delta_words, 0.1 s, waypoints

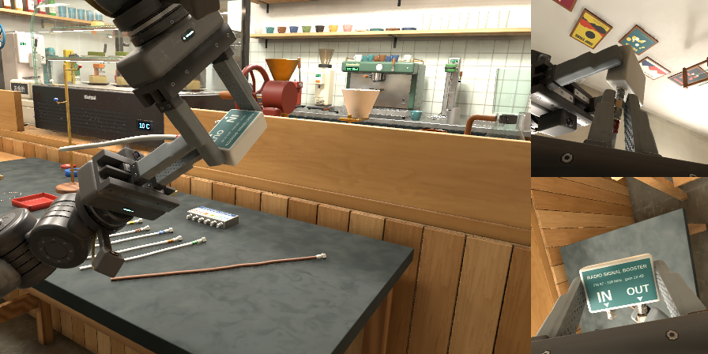R -33 58 449, 53 81 26, -46 53 -71, 69. L -79 80 463, 79 -58 -20, 50 42 75, 12. Camera 352, 1 23 97, 100 -4 0

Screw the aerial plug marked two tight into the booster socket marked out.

R right 0 tipaway 0 close 10 L right 1 down 2 near 1 tipaway 0 close 12
